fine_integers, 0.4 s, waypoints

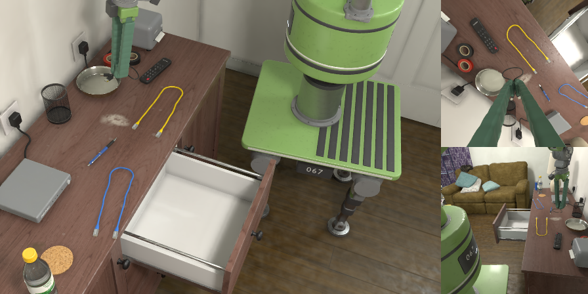R 656 424 358, 11 11 -99, -73 69 0, 0. Camera 166 1529 1336, 10 -67 -74, -97 -22 7
65598,42433,35787,-11878,27566,835,0

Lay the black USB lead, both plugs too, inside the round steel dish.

73789,38491,33656,-10099,27974,809,0
